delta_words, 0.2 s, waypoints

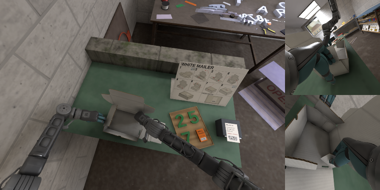R -15 829 185, 4 98 17, -75 -8 66, 0, tips 14 40 123, 17 51 125, 7 45 63, -10 43 55. L -266 787 161, 40 91 -5, -91 41 3, 44, tips -3 -1 123, 21 -59 125, 4 -60 126, -10 -40 66. Base. Head -5 66. Camera 1738, 0 91 41, 100 0 0

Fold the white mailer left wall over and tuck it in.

R left 1 down 5 near 3 tipaway 0t507534481i508464477m500500500r500500500 L right 1 down 1 tipaway 0 open 2t500501500i502498501m500500500r500500499 B500500500
